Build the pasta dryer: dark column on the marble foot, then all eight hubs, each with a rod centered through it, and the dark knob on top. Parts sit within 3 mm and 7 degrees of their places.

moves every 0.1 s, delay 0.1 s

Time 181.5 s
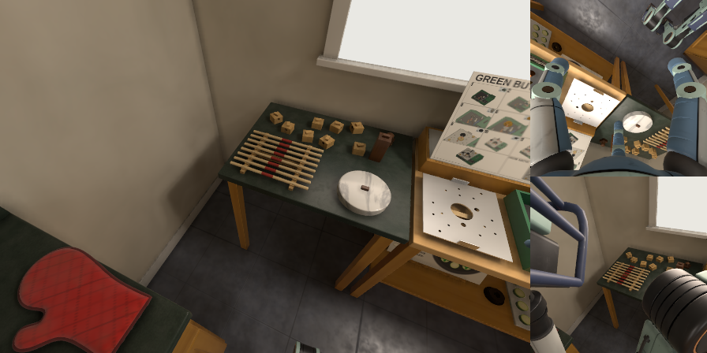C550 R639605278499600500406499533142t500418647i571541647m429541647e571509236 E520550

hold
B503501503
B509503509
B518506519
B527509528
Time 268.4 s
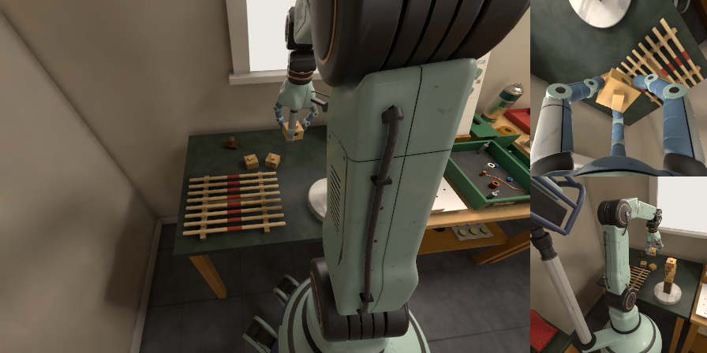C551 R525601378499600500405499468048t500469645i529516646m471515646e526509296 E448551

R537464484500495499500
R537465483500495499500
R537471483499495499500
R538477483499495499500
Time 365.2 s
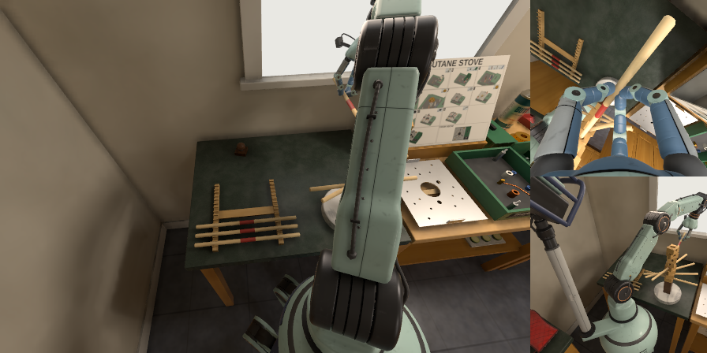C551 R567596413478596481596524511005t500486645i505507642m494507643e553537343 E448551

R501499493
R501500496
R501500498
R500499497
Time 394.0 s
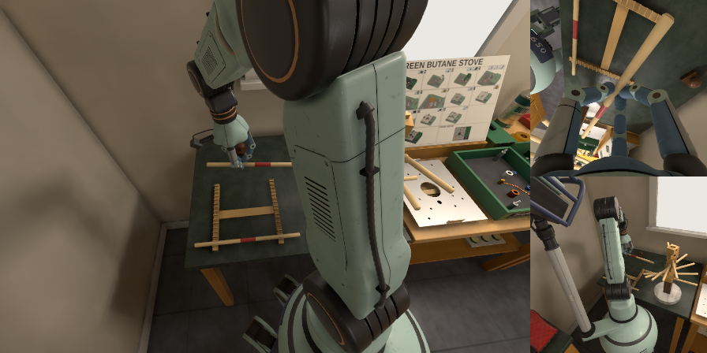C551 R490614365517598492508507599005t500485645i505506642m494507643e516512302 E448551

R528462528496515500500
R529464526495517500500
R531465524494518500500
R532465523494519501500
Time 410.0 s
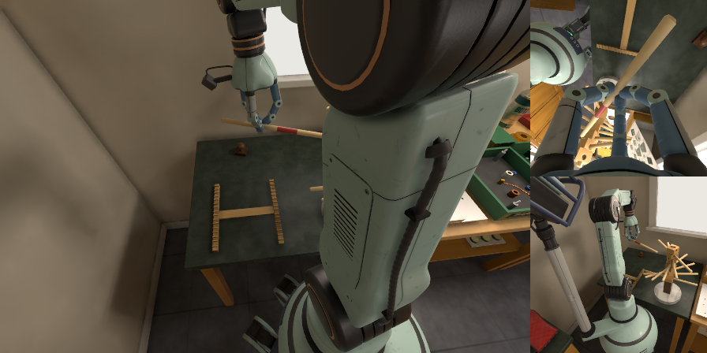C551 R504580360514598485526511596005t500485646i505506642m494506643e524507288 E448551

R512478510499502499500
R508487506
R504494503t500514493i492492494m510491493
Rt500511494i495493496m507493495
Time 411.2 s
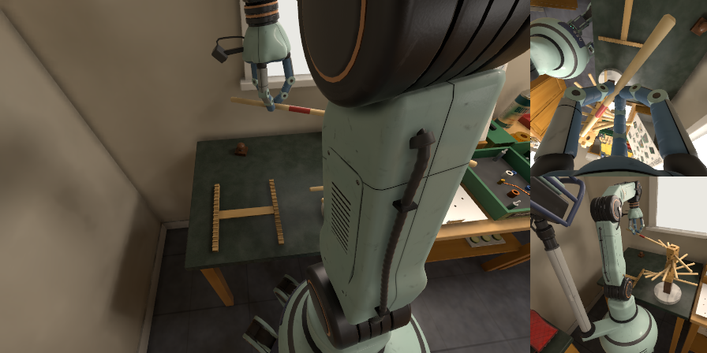C551 R509571363514598483528512595006t500485646i505507642m494507643e524508291 E448551

R508502508500500501500
R511502510
R513502508
R512502503
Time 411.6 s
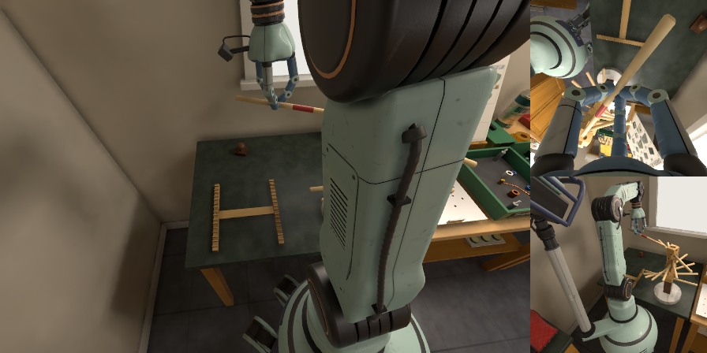C551 R512572366513598483528513595006t500485646i505507642m494507643e524508293 E448551

R510501499
R508500498
R506499498
R507499498
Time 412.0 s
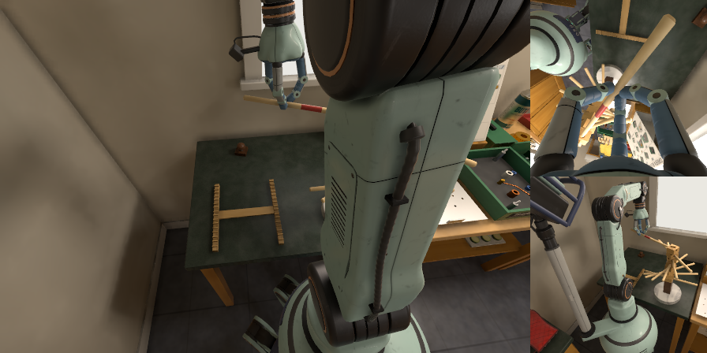C551 R516573367513598483528513595006t500485646i505507642m494507643e525508292 E448551

R508500498
R509500498
R508500498
R505500498
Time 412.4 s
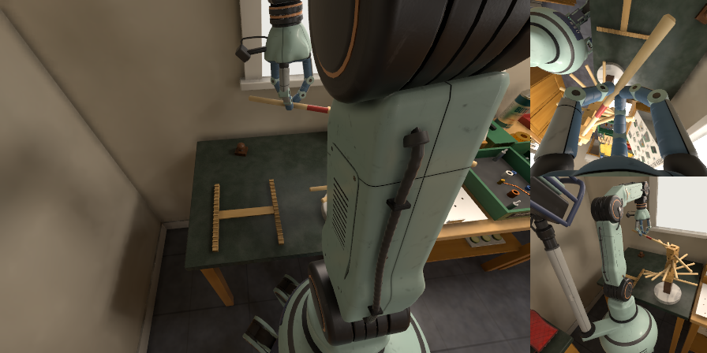C551 R519573366513598483528513595006t500485646i505507642m494506643e525507291 E448551

hold
hold
hold
hold
R506500499
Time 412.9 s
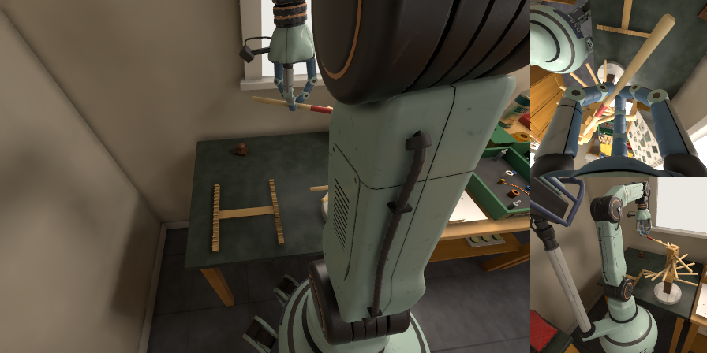C551 R521573365513598483528513595006t500485646i505506642m494507643e525507290 E448551

R512500497
R518500495
R522500494
R523500494
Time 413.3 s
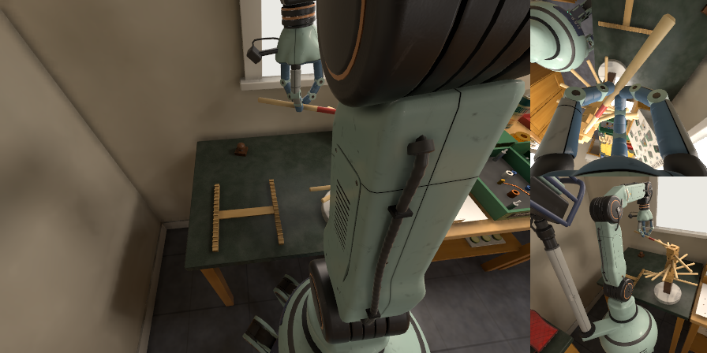C551 R525573364513598483528513595006t500485646i505506642m494507643e526507288 E448551

R524500493
R523500493
R523500494
R523500494
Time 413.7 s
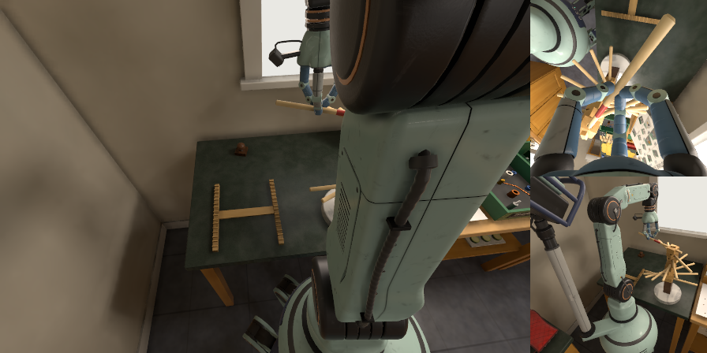C551 R536573361512598483528513595006t500485646i505506642m494507643e526506285 E448551

R524500494
R524500493
R522500494
R518500495
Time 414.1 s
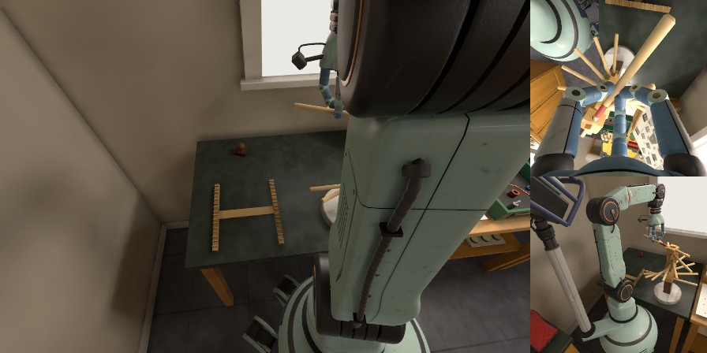C551 R546573359512598483528513595006t500485646i505506642m494506643e527506283 E448551

R512500496
R507500498
hold
hold
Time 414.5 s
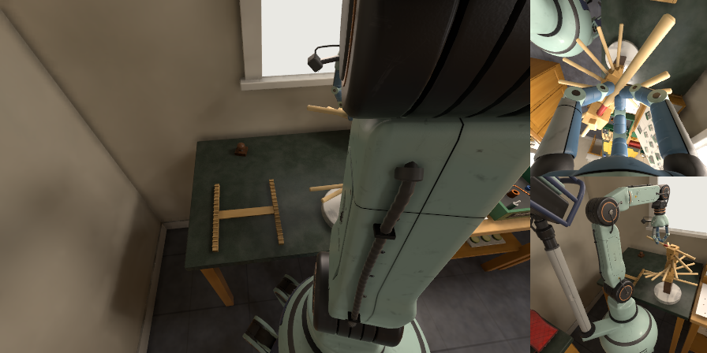C551 R552573357512598483528513595006t500485646i505506642m494506643e526506283 E448551

hold
hold
hold
hold
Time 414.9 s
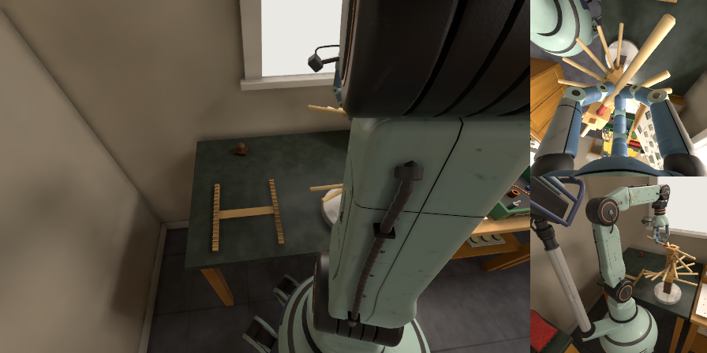C551 R552573357513598483528513595006t500485646i505506642m494506643e526506283 E448551

hold
hold
R504500499
R508500497
R511500497
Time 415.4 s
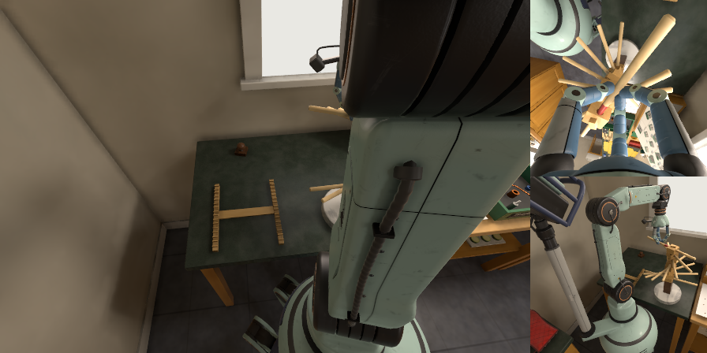C551 R553573357513598483528513595006t500485646i505506642m494506643e527506283 E448551

R511500497
R510500497
R510500497
R509500498
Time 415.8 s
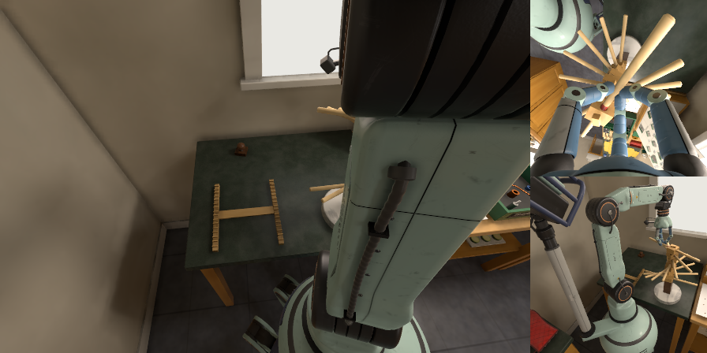C551 R558573355512598483528513595006t500485646i505506642m494507643e526506282 E448551

R507500498
R504500499
hold
hold
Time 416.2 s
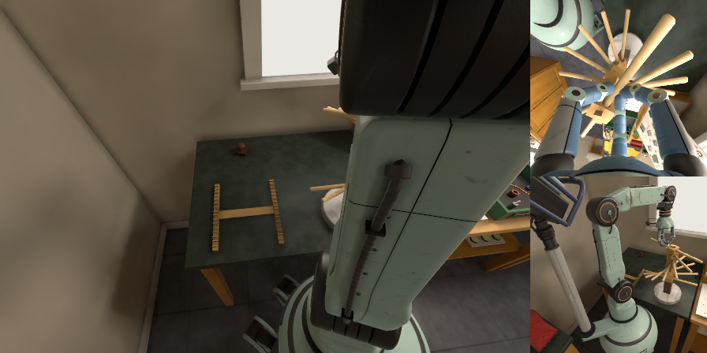C551 R560573355513598483528513595006t500485646i505506642m494506643e526506282 E448551

hold
Rt500510495i496494497m505494496
Rt500504498i502498500m499498500
Rt500497500i510502503m491502503
Rt500495501i512504504m489504504
Rt500495501i512504504m489504504
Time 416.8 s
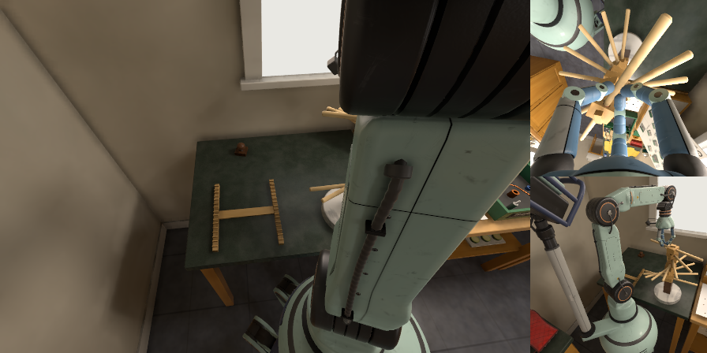C551 R560573355513598483528513595012t500483646i510507644m490507644e526506282 E448551

Ri506503502m494503502
Rm498501500
Ri500499500
Ri499499500
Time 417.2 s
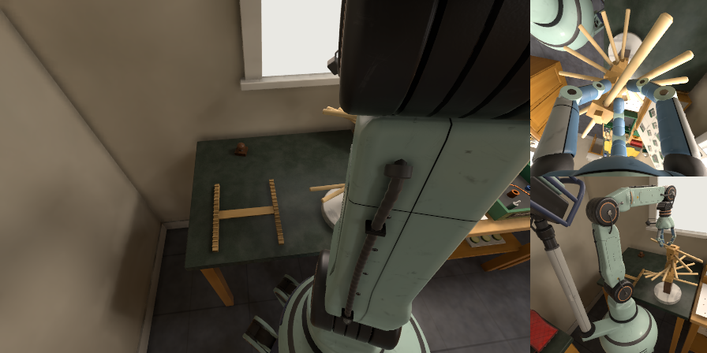C551 R560573355513598483528513595026t500479647i518511647m482511647e526506282 E448551

hold
hold
R498494501
R495486503
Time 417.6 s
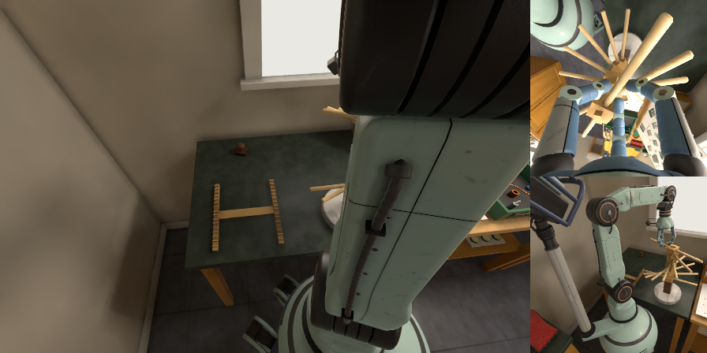C551 R560572355513598483528513595025t500479647i518510647m482511647e526506282 E448551

R488480507
R480478510t500495500i505503500m495503500
R474484516500503501500t500491500i509505500m492505500
R470492522501506501500i508505500
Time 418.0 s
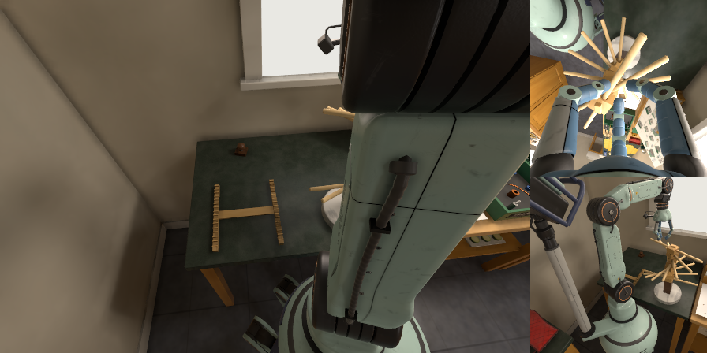C551 R553564358513598483529512595030t500477647i520511647m480512646e527506283 E448551

R466501528502508502500
R464508531502510502500m498501500
R466520530502511502500
R468531528503511502500
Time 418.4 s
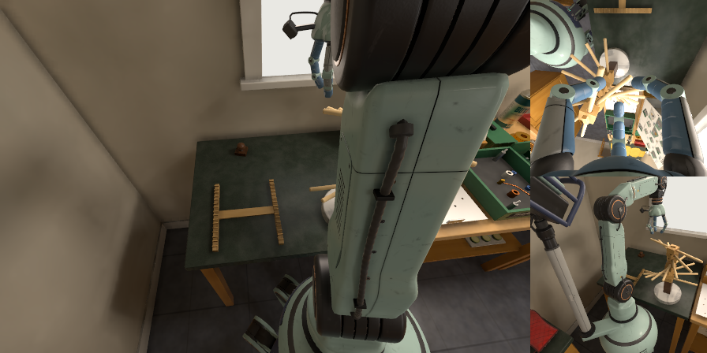C551 R538565370509598484541511591044t500470647i526515647m474515647e528507292 E448551

R472537525503511502500
R474540523503510502500
R473542523503510502500
R474541523503510501500
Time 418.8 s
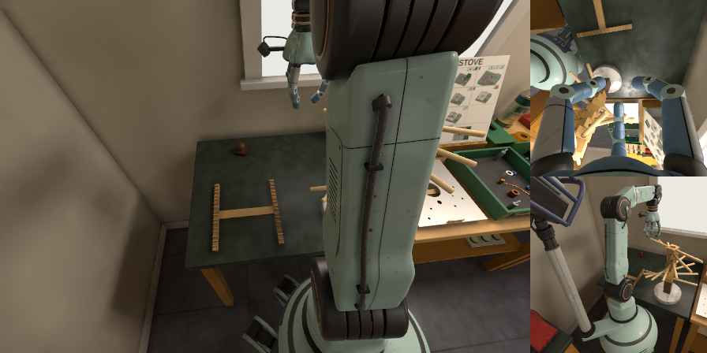C551 R524584382505599486556509583044t500470647i526515647m474515647e526511305 E448551

R474541523503510501500
R474541523503510501500
R474542523503511501500
R474541523503510501500
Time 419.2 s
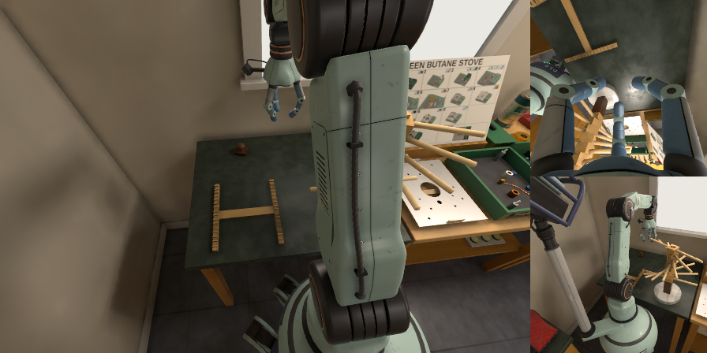C551 R513602393503599489568506573044t500470647i526515647m474515647e522517316 E448551

R474541523504510501500
R475541523504510501500
R474541523503510501500
R473541523503510501500
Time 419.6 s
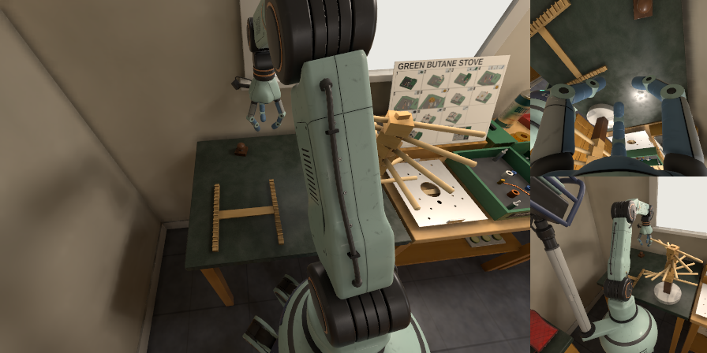C551 R502617402501600492577504564044t500470647i526515647m474515647e519523325 E448551

R474541523503510501500
R475541523504510501500
R475541523504510500500
R475540522503510500500
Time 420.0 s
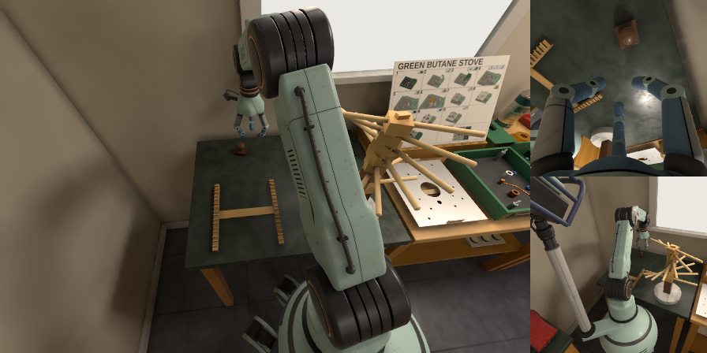C551 R491635411500600496586502552044t500470647i526515647m474515647e513535336 E448551

R476538521503509500500
R480532518503508500500
R487522512502506500500
R493514508502503501500
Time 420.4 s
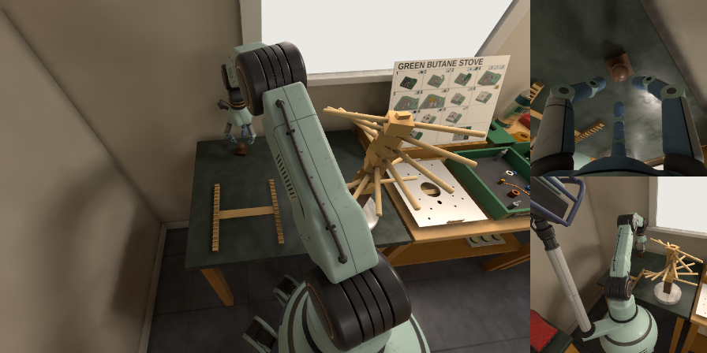C551 R481649420501600499592500540044t500470647i526515647m474515647e507549345 E448551

R496507504501501501500
R499502501
hold
hold
hold
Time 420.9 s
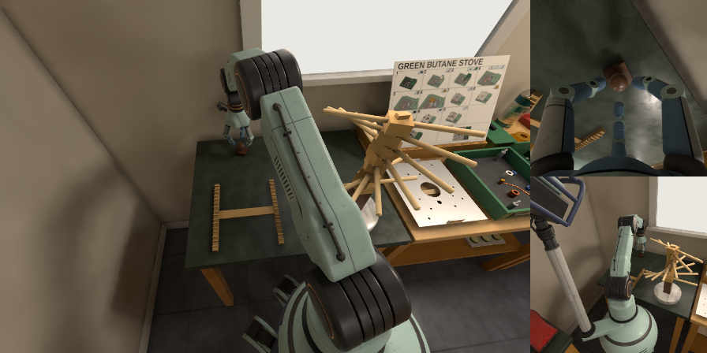C551 R480652421500600499592500538044t500470647i526515647m474515647e505553347 E448551

hold
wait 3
R500502500500502500500
R500504500500504500500
R500512500
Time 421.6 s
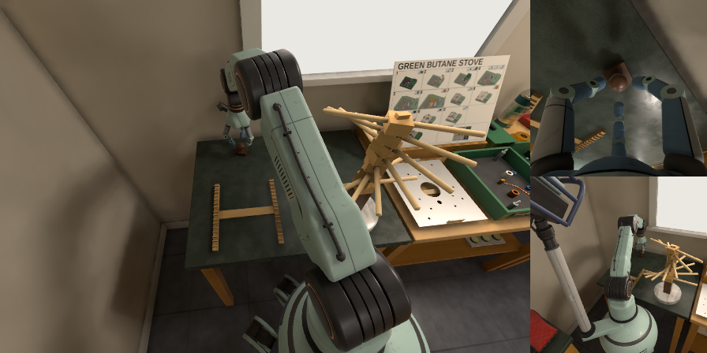C551 R480653421500600499593500536044t500470647i526515647m474515647e505553347 E448551

R500519500t500506500i495497500m504497500
R500520500
R500516500m504497500
R500508500t500504498i495497498m505497498
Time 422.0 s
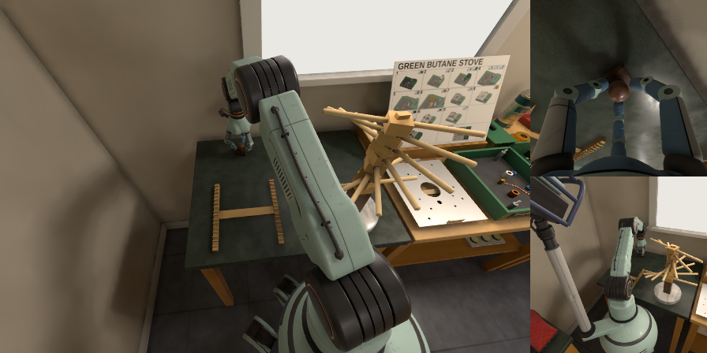C551 R480661421500600499594500535034t500476647i522513647m478513647e505557349 E448551

Rt500500499i499499500m501499500
Rt500499500
Rt500503501i497498501m502499501
Ri496498500m504498500
Rt500505500i495497500
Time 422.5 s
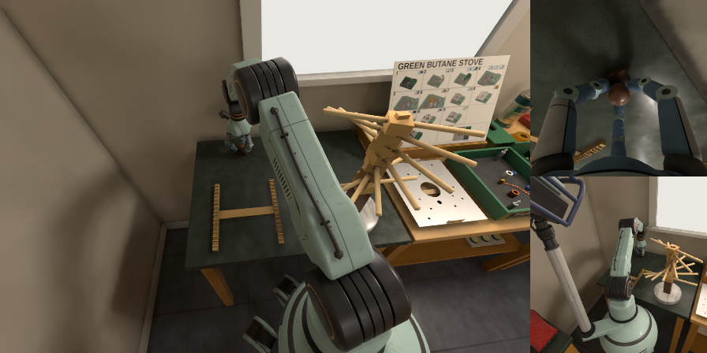C551 R480661421500600499594500535031t500477646i520511647m479512647e505557349 E448551

Rt500505500i495497500m504498500
Rt500502499i497498499m502499499
Rt500506497i491495495m509495496
Rt500511494i485492491m515491492
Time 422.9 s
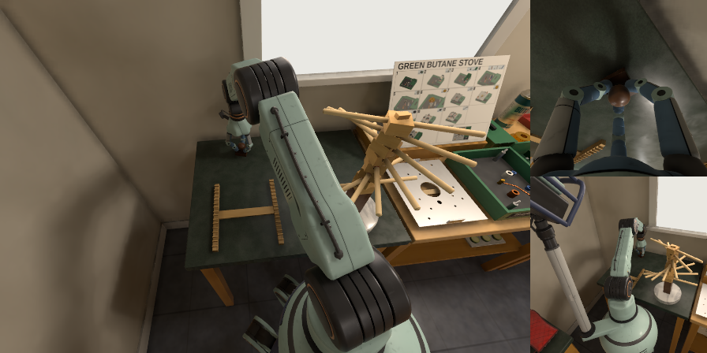C551 R480661421500600499594500535024t500481647i517510648m482510647e505557349 E448551

Rt500513494i484491491m516491491
hold
Rt500511495
hold
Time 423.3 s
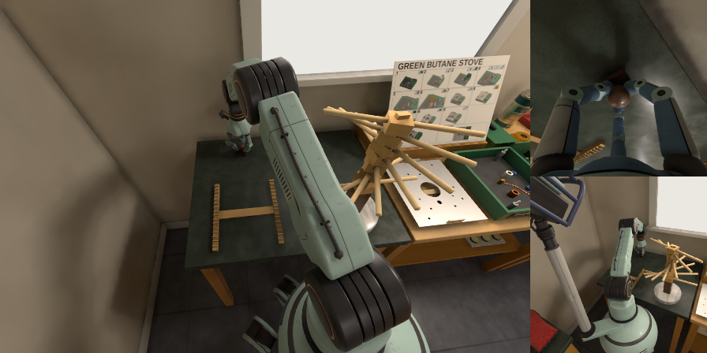C551 R480661421500600499594500535020t500483646i515509646m484509646e505557349 E448551

hold
R501492499
R503483498
R510472493
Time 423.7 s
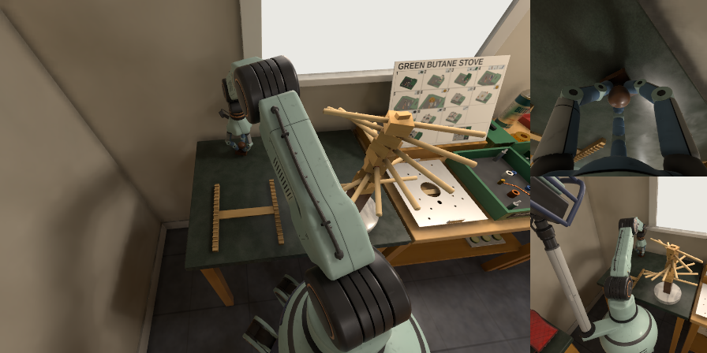C551 R480658421500600500594500535020t500483646i515509646m484509646e505555348 E448551

R517465487
R522459484
R524456482
R525454481
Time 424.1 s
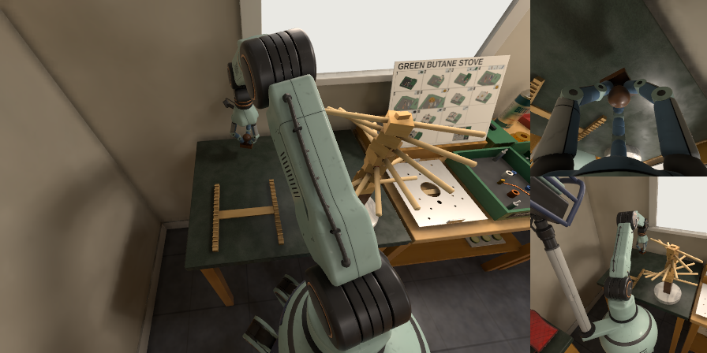C551 R489640414500600500594500535020t500483646i515509646m484509646e511539339 E448551

R525455481
R525455482499499499500
R525456482
R525454482
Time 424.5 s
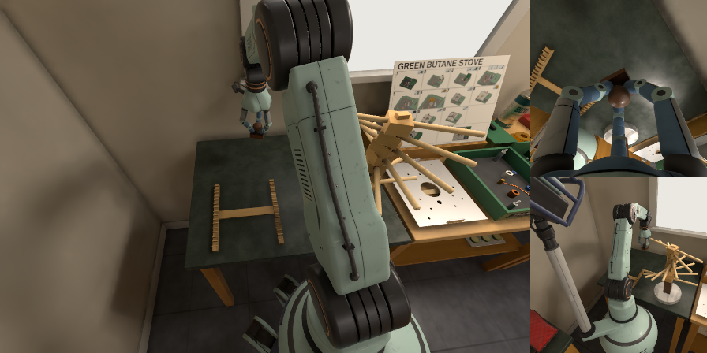C551 R499623407500600500593500536020t500483646i515509646m484509646e515529331 E448551

R524455481
R525455481
R525454482500499500500
R525455482
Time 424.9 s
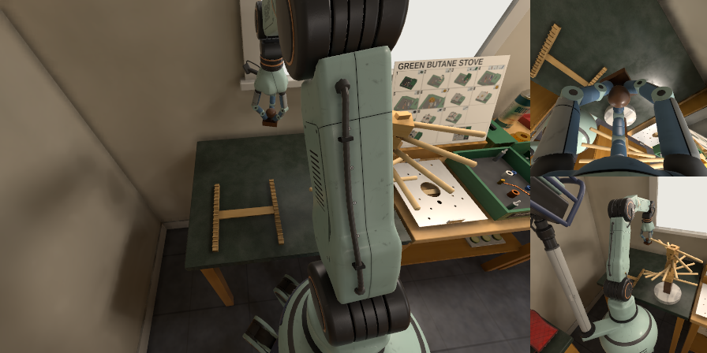C551 R510604399500600500593500536020t500483646i515509646m484509646e521518318 E448551

R525455482
R525455482
R525454482499499499500
R525454481
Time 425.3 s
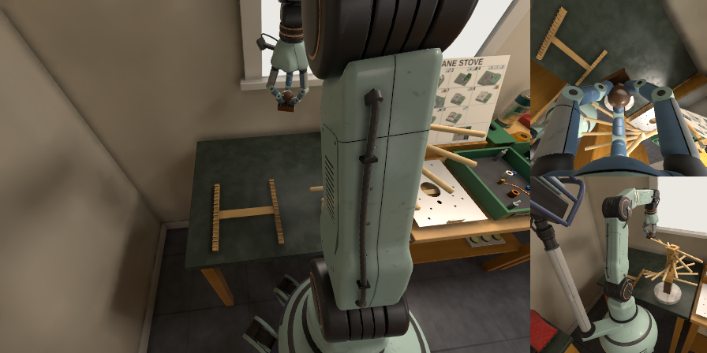C551 R522582390500600501593500537020t500483646i515509646m484509646e526511303 E448551

R525455481
R526455482
R527457481499499499500
R529459479499498499500
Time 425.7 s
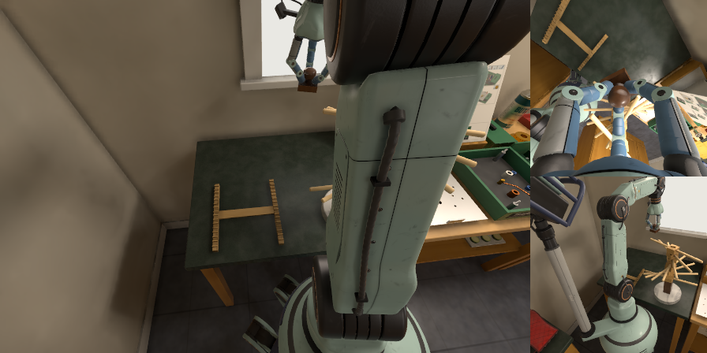C551 R531565383500600501593500538020t500483646i515509646m484509646e527508297 E448551

R533464476499498500500
R538471473499496500500
R541480470499495499500
R542491469499494499500
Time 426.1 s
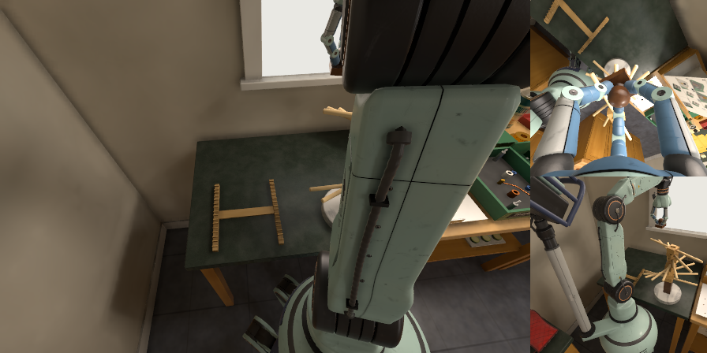C551 R546550372499600500591501542020t500483646i515509646m484509646e528507290 E448551

R543500468499493499500
R543508469499492499500
R542513470499492499500
R539515472499492499500
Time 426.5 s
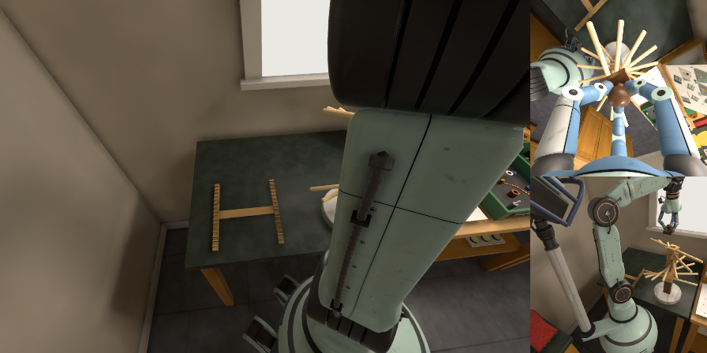C551 R567552356499600500585501553020t500483646i515509646m484509646e526506282 E448551

R532514476500493499500
R523510483500495499500
R515506490499497499500
R507503495
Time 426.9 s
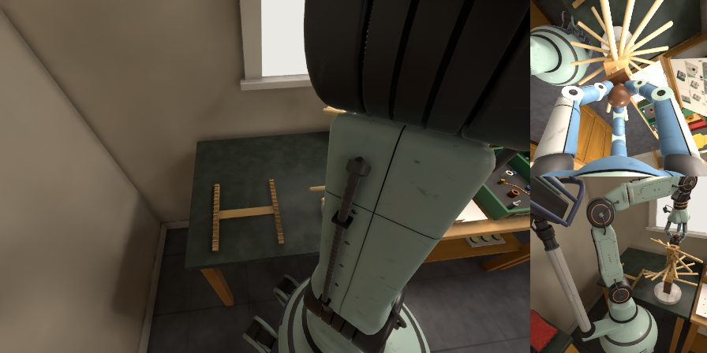C551 R577557349499600500580500559020t500483646i515509646m484509646e525506281 E448551

hold
hold
hold
hold
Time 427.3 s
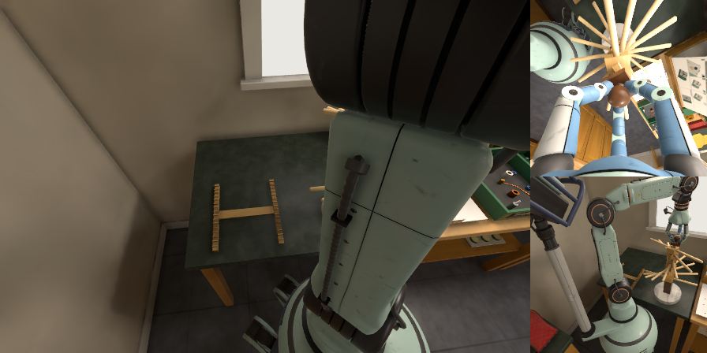C551 R578557348500600499580500560020t500483646i515509646m484509646e525506281 E448551

R501500500
hold
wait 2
R496503502501499501500
R492506503502499502500
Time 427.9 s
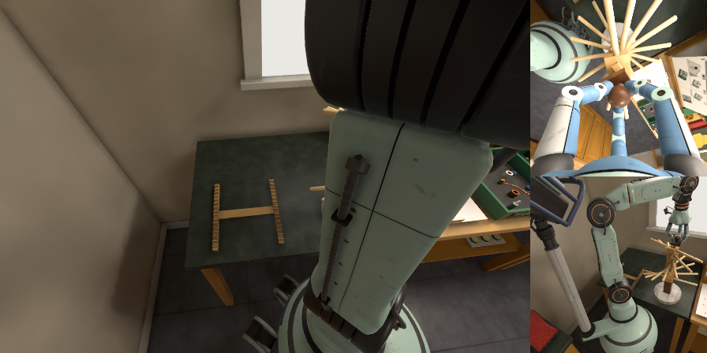C551 R578557348500600499580500560020t500483646i515509646m484509646e525506281 E448551

R492509503502499503500
R493510503501499503500
R496510502
R499508501
